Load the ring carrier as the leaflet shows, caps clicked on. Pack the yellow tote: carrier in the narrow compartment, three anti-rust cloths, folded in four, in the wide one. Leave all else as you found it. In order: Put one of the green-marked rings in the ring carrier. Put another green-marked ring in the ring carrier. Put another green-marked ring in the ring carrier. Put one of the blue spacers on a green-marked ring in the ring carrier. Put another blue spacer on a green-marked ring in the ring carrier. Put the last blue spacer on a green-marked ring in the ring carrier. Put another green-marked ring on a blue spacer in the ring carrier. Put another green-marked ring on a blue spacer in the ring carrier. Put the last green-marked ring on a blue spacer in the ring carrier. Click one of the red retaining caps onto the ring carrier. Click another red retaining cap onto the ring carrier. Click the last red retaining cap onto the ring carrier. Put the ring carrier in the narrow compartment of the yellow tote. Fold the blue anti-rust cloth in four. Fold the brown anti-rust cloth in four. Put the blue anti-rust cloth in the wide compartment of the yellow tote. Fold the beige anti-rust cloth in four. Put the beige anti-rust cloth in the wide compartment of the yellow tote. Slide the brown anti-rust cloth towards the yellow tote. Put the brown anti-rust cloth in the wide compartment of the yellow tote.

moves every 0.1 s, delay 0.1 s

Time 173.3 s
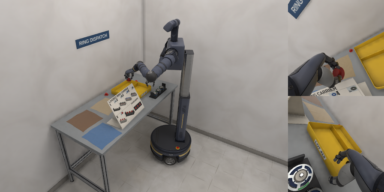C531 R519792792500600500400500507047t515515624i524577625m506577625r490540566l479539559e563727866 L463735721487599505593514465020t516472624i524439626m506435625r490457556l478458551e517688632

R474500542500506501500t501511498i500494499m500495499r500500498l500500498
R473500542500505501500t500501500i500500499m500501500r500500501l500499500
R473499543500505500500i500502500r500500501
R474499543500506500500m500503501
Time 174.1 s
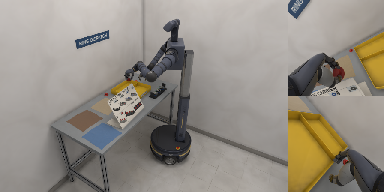C531 R496791829500600500403500524044t515518625i524576625m506577625r490540566l478538559e564708880 L463735721487599505593514465020t516472624i524439626m506435625r490457556l478458551e517688632

R474499543500506500500e497487506
R474500543500505501500e497490504
R474499543501505501500
R474500542500506500500
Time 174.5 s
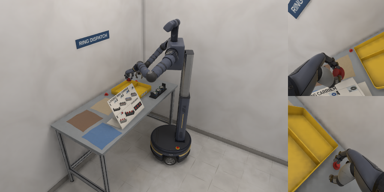C531 R484791847500600500405500532044t515518625i524576625m506577625r490540566l478538559e562702883 L463735721487599505593514465020t516472624i524439626m506435625r490457556l478458551e517688632

R475503541500506500500
R480512532500505500500
R488524519
R495527507
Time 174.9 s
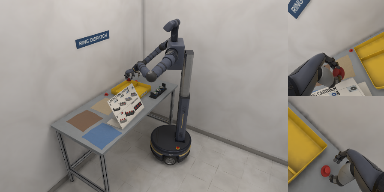C531 R475795862500600500408500540044t515518625i524576625m506577625r490540566l478538559e559702882 L463735721487599505593514465020t516472624i524439626m506435625r490457556l478458551e517688632

R500521501
R501511500
R501504500
hold
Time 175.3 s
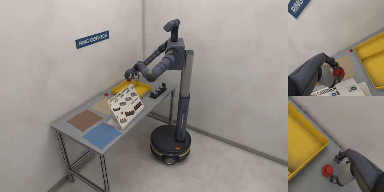C531 R474803863500600500408500539044t515518625i524576625m506577625r490540566l478538559e557707879 L463735721487599505593514465020t516472624i524439626m506435625r490457556l478458551e517688632

hold
R500501499
R500505499
R500509499
R501515499
